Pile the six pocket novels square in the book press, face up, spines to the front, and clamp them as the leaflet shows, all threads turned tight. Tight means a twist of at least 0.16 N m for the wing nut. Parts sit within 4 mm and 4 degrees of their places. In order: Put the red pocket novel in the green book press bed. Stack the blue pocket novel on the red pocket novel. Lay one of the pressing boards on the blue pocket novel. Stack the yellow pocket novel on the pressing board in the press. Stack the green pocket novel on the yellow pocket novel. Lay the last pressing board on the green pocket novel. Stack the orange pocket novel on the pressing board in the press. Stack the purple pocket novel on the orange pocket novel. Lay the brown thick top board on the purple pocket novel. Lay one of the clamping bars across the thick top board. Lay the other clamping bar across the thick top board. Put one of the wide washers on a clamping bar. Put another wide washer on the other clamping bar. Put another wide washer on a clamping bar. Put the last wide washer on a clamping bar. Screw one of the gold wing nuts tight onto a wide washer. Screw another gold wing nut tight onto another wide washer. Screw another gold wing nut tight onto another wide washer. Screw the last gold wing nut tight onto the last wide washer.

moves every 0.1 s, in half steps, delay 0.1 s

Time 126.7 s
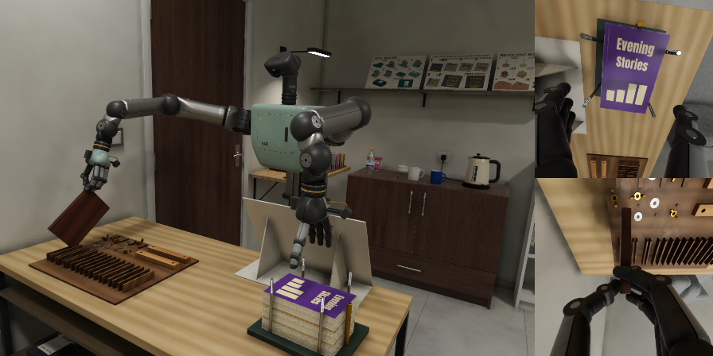C512 R339583592482592464591502458009t500489643i523495640m500515648r477508646e392508679 L528588472497600505453503412126t500581642i523421643m500421644r477421644e566506533

R588474485483434521500t500519490m500476489e495494569 L435478584522474504500e472476507
R591486482482430523500t500516492m500474488r500494498e498502555 L435478582522472504500e477476506
R595488479481426522500t500516492i500499500m500471487e498508546 L435480582522472504500e481478506
R590488479481428520500 L438482581524474505500e488484505
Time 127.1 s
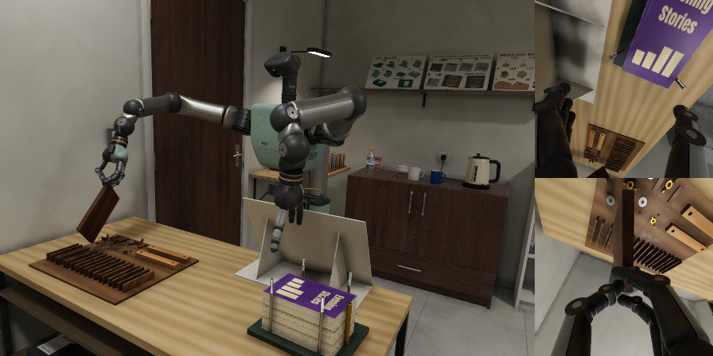C512 R358578588490584447599515506008t500492642i523493640m500518649r477496640e391506695 L513583490492598520471517406126t500581642i523421643m500421643r477421644e563499535

R592488480481428522500 L435480582524474505500e496496503
R589488481481428522500 L435480579522472506500e500500500
R590486479481426522500i500499500m500470486r500499500 L435480582524472505500e504502500
R591486478481426520500 L435478584523472507500e509510495
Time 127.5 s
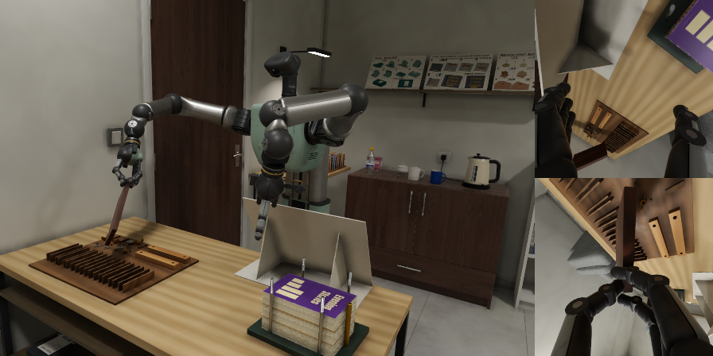C512 R378575583510576436578535552008t500491642i523492640m500518648r477496641e391507702 L498579508484593534490533406126t500581642i523421643m500421643r477421644e564496536

R591486478481428520500 L435480582523472507500
R591488478481428522500 L436480580523472507500
R591486478481428522500 L435480579524472505500
R588486479481428522500 L434480581523472507500
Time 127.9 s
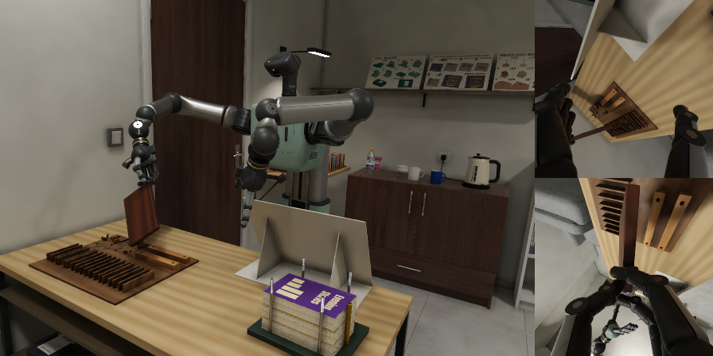C512 R398573577533571438534553578009t500491642i523492640m500518648r477495641e391506698 L484574526473585545508548413126t500581642i523421643m500421643r477421644e568500535

R588486479481428522500 L435480584523474507500
R591486478481428522500t500516492 L435480582523472507500
R590486475481428522500e522464417 L436480580522472506500
R585486477483434521500 L434486581522474506500
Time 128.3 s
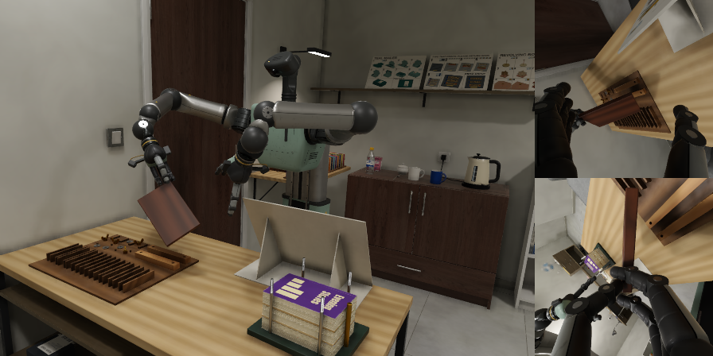C512 R417571572551571452481564574009t500491643i523492640m500517648r477495641e392502686 L470570544461576552523563426126t500581642i523421643m500421643r477421644e571509533

R571486481486444515500 L435496579520476505500
R547490490488462510500 L441514571515482505500
R519494498494484504500 L452532557
L469532536
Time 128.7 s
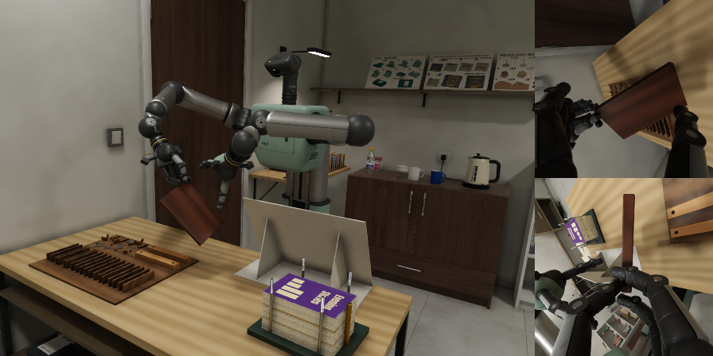C512 R431569568558573465450566556009t500490643i523492640m500517648r477495641e397495672 L457571560452568555532572438126t500581642i523421643m500421643r477421644e569518531

R498498504 L485516517
hold
hold
hold
